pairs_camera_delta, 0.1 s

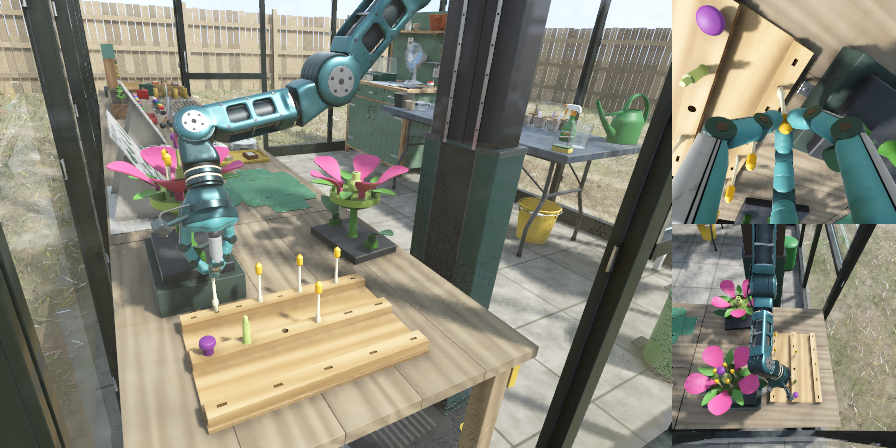R -223 78 738, -8 88 47, -46 -45 77, 6, tips 0 -10 151, 11 6 152, -10 6 152. Base. Camera 509, 4 -91 -41

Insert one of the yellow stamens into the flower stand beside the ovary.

position x=+5 y=-32 z=-14 rotation rx=+0.0 ry=+0.5 rz=+0.2 grip=+4 thumb thumb_x=+0 thumb_y=+18 thumb_z=-11 index index_x=-24 index_y=-14 index_z=-18 middle middle_x=+25 middle_y=-15 middle_z=-19
